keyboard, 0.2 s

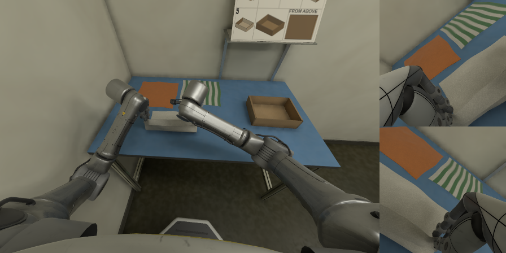R 13 526 492, -1 99 -14, 8 14 99, 0, tips 17 40 133, 26 54 136, 4 53 135, -11 51 131. L -225 525 503, -1 99 -11, -8 -11 -99, 0, tips 16 -36 133, 25 -50 134, 8 -49 134, -11 -51 131. Base. Head 5 50. Camera 1415, 0 77 64, 100 0 0

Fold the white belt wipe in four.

R> d1 f4 w16 k2 L> d2 f3 w18 k2
